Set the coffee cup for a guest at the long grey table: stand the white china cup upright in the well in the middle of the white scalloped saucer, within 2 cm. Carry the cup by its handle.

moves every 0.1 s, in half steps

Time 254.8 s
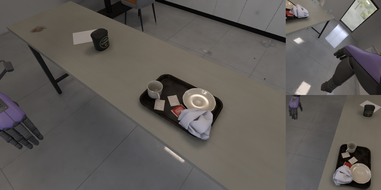C551 R413617315501600500576499435093t515490622i521603619m504605623r487605619l472601598e350591385

hold
B500502500
B500507500
B500514500
B500521500
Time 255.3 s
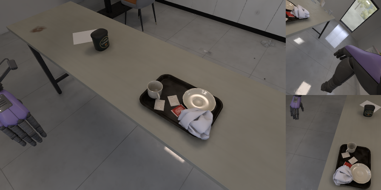C551 R416617318501600500576499435093t515490622i521603619m504605623r487605619l472601598e352591387

B500528500
B500535500
B500541499
B500547499
B500552500
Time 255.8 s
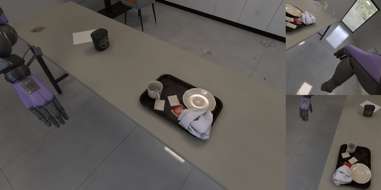C551 R429617335501600500576499435093t515490622i521603619m504605623r487605619l472601598e364591402

B500557500
B500561499
B500564499
B500567499
B499569500
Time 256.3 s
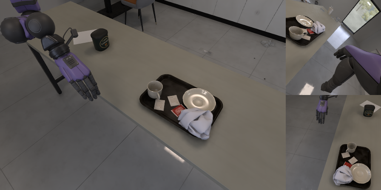C551 R452617361501600500576499435093t515490622i521603619m504605623r487605619l472601598e386591428

B499571500
B500572499
B500573499
B500572499
B500571500
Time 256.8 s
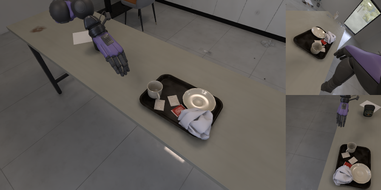C551 R477617391501600500576499435093t515490622i521603619m504605623r487605619l472601598e411591458

B499569500
B499566499
B500563499
B500559500
B499555500
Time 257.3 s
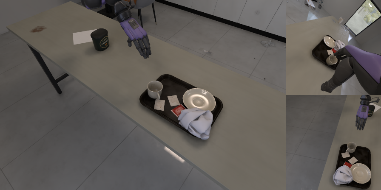C551 R499617417501600500576499435093t515490622i521603619m504605623r487605619l472601598e434591485

B499550499
B500545499
B500539500
B500532500
B500526500
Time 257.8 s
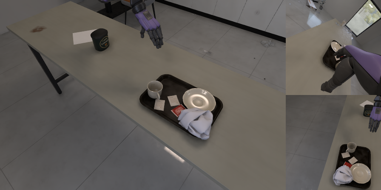C551 R513617434501600500576499435093t515490622i521603619m504605623r487605619l472601598e449591503

B499519500
B500512500
hold
hold
hold
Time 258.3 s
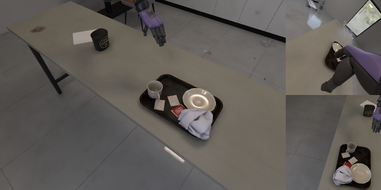C551 R516617437501600500576499435093t515490622i521603619m504605623r487605619l472601598e453591507

hold
hold
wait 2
Ri501500500r500495501l500499500
Rm501500500r500474502l501486506
Ri502500500m502500500r501442487l504458504
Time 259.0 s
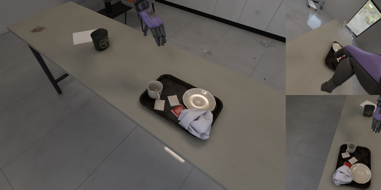C551 R516617437501600500576499435093t515490622i522603619m505605623r487587622l472592603e453591507

Rm502500500r503437465l508441486
Rr504458462l508450469
Rr503483471l506473470
Rr501496490l503491483
Rr500499497l502498494
